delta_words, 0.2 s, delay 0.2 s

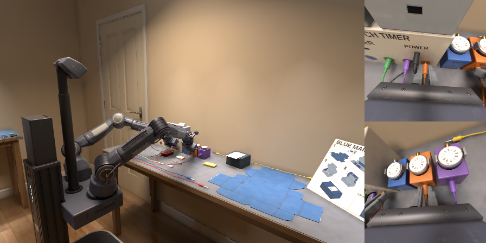R 78 514 1438, 25 75 62, 75 26 -61, 12. L -39 515 1530, 44 70 55, 77 1 -63, 12. Base. Camera 560, 0 20 98, 100 -1 0

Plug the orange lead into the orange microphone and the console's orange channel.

R near 1 tipaway 1 close 12 L away 1 tipnear 1 cw 1 tipleft 1 close 12 B501500500
